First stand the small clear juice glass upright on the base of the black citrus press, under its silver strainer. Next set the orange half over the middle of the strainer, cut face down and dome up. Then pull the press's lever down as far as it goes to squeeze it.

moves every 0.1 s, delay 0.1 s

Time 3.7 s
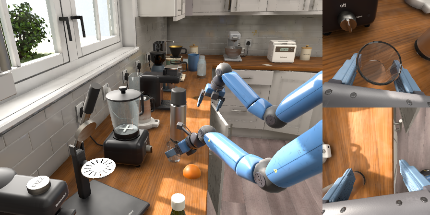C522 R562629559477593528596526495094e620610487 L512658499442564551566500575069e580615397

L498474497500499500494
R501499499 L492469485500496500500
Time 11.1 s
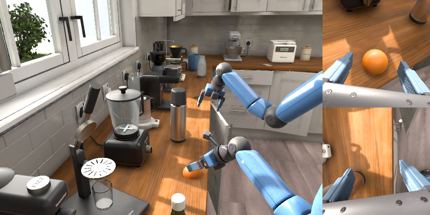C522 R562629559477593528596526495094e620610487 L535652465448565556574500568093e597629360

L487526514501500500500
L489521512
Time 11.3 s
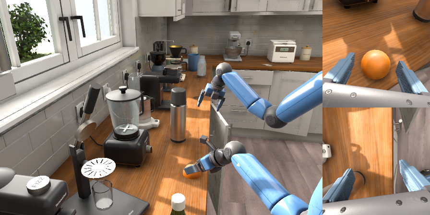C522 R562629559477593528596526495094e621610487 L533658468448564556574500568087e596629362

L492513508
L496506504
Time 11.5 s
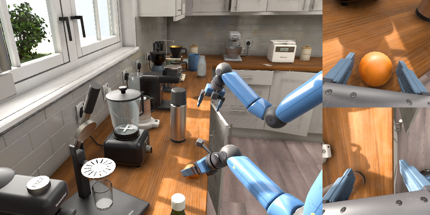C522 R562629559477593528596526495094e621610487 L530662471448564556573500568087e595629364

hold
hold
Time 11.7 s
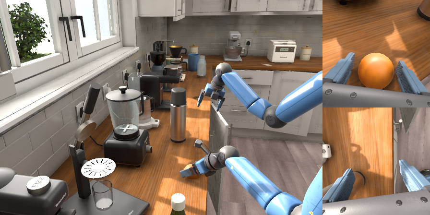C522 R562629559477593528596526495094e620610487 L530663471448564556574500568087e594628366

hold
L500500500500500500497
hold
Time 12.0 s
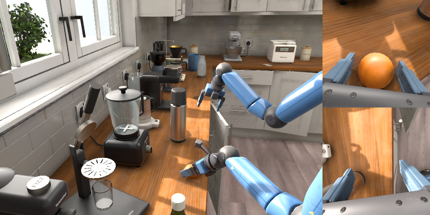C522 R562629559477593528596526495094e620610487 L530663471448564557574500568087e594628366

hold
hold
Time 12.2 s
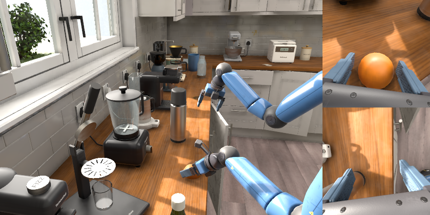C522 R562629559477593528596526495094e621610487 L530663471448564556573500568085e594628366

L501499500500500500497
hold
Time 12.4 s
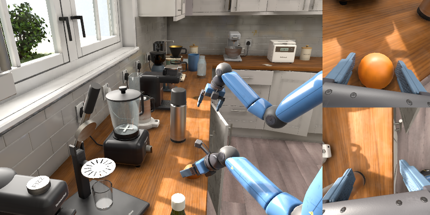C522 R562629559477593528596526495094e621610487 L530663471448564556573500568081e594628366

L500499500500500500497
hold
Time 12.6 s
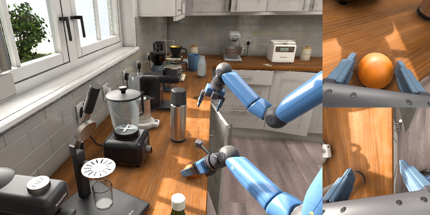C522 R562629559477593528596526495094e621610487 L530663471448564556574500568078e594628366

L500500500500500500497
hold
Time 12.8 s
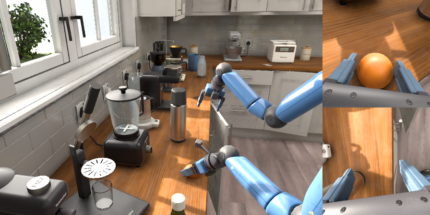C522 R562629559477593528596526495094e621610487 L530663471448564557574500568075e594628366

L500500499500500500497
hold
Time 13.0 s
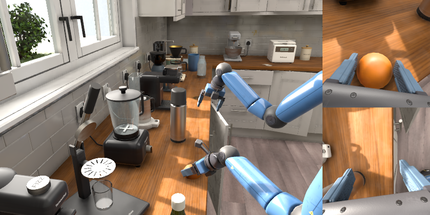C522 R562629559477593528596526495094e621610487 L530663471448564557574500568074e594628366

L500497500
L500486500500500500497
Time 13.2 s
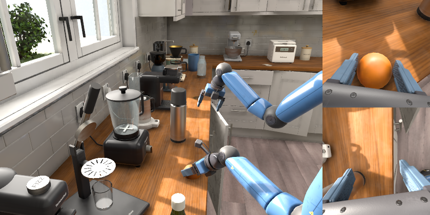C522 R562629559477593528596526495094e620610487 L530663471448564556574500568073e594628366

L499473500
L494464495500498500500
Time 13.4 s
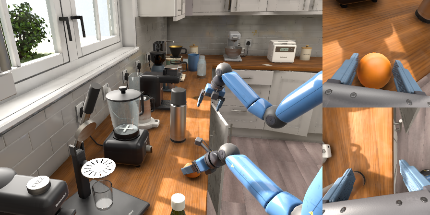C522 R562629559477593528596526495094e620610487 L530659471448564556574500568071e594628366

L487460489500494500500
L476464480500490500500
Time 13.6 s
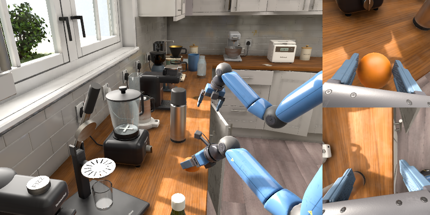C522 R562629559477593528596526495094e620610487 L528651470447564555572500569071e594628366

L466471472500487500500
L462474469500485501500
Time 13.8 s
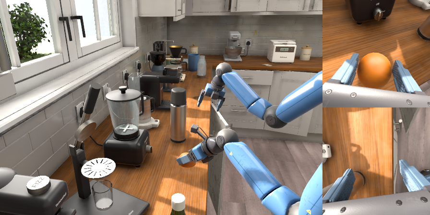C522 R562629559477593528596526495094e621610487 L522644465443564551566500575071e593628367

L461475468500484501500
L461476468500483500500
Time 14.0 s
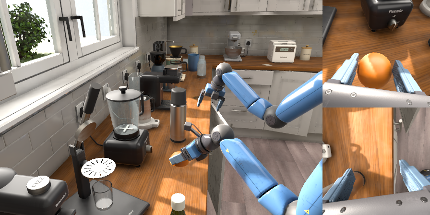C522 R562629559477593528596526495094e621610487 L513638458437564544557500582071e591628368

L461477468500483500500
L462476468499484500500
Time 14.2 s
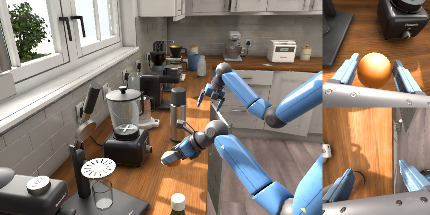C522 R562629559477593528596526495094e620610487 L504633451432564535546500589071e588627370

L462476467499484500500
L462475467500484501500
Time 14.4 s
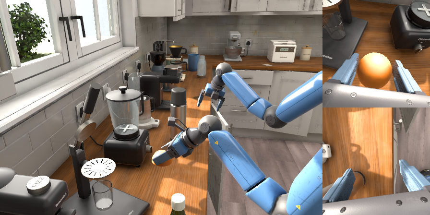C522 R562629559477593528596526495094e621610487 L496628444428565526535500594071e584626372

L463476467500484501500
L463476467500484500500
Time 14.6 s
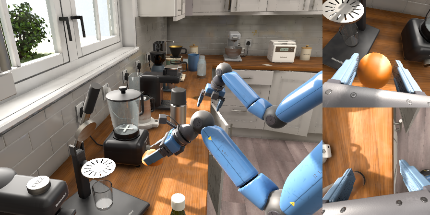C522 R562629559477593528596526495094e621610487 L487622436425564518523500597071e580624374

L464476468500484500500
L468479472500486500500
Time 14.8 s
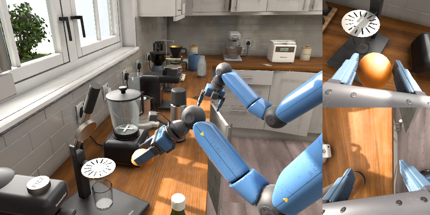C522 R562629559477593528596526495094e621610487 L479617429424564509511500599071e575622377

L475483478499489500500
L487490487
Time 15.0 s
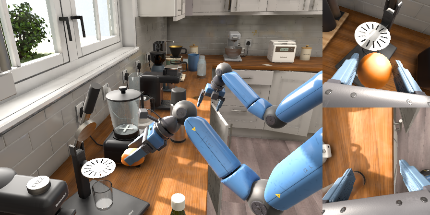C522 R562629559477593528596526495094e621610487 L472613423424565501501500600071e569619379

L496496496500498501500
L501499500
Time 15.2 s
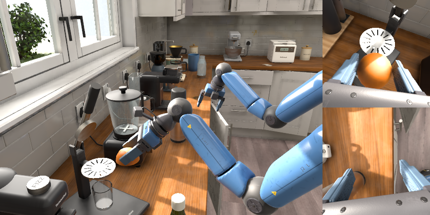C522 R562629559477593528596526495094e621610487 L470612421424565498498501600071e566618380

hold
L501499500
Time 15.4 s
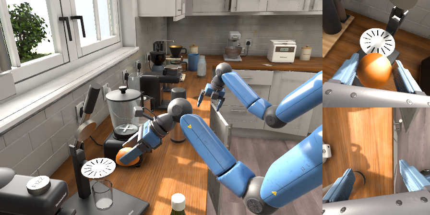C522 R562629559477593528596526495094e620610487 L470612421423564498497500600071e566618380

hold
L494501500
